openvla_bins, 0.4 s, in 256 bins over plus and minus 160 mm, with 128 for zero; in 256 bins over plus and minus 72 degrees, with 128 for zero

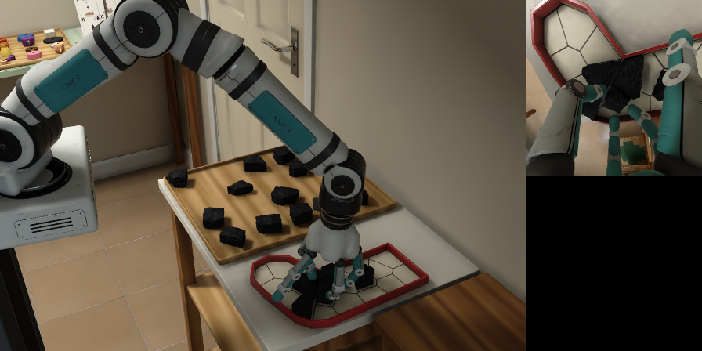R 122 206 1180, -7 83 55, 75 41 -52, 44, tips 0 -31 147, 105 -34 136, 18 24 147, -18 24 147, -107 -35 134. Base. Camera 849, -3 -85 -52

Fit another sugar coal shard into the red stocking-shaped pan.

115 109 131 128 129 128 116 128 121 128 132 127 125 132 134 128 123 135 128 126 127 126 128 128 128
